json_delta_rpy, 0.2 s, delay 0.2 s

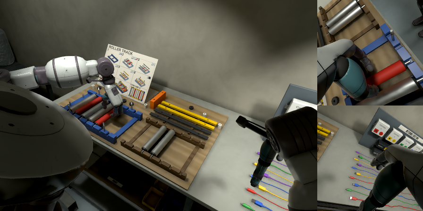R 635 -256 320, 0 0 -100, 100 0 0, 119, tips 21 -14 152, 30 130 154, 6 130 155. L 586 515 94, -8 39 -92, -23 89 40, 41, tips 21 -27 154, 30 -88 155, 6 -88 155. Base. Camera 128 -288 795, 59 55 -59, 72 -70 6

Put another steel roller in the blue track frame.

{"left": {"position": {"x": 12.1, "y": -42.2, "z": 1.6}, "index": {"index_x": -0.9, "index_y": -0.3, "index_z": 0.1}}}
